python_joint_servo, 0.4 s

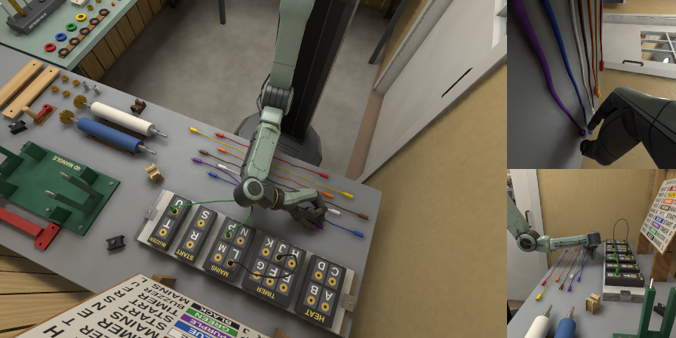R joints -15 21 77 67 -103 -157, 517 346 24, 24 82 -52, -96 28 0, 10, tips 20 35 148, 21 77 150, 9 53 84, -14 49 76. Torso joints 606. Base. Camera 789 249 852, -36 -19 -91, -50 86 2
arm.servo_j([-0.258, 0.358, 1.342, 1.165, -1.791, -2.744])
arm.gripper.move(0.010)
arm.move_thumb(0.020, 0.035, 0.148)
arm.move_index(0.021, 0.077, 0.150)
arm.move_middle(0.009, 0.053, 0.084)
arm.move_ring(-0.014, 0.049, 0.076)
torso.move(0.606)
base.move(0.000, 0.000, 0.000)

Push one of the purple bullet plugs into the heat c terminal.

arm.servo_j([-0.277, 0.338, 1.513, 1.088, -1.826, -2.506])
arm.gripper.move(0.011)
arm.move_index(0.021, 0.078, 0.150)
arm.move_middle(0.008, 0.053, 0.088)
arm.move_ring(-0.014, 0.049, 0.079)
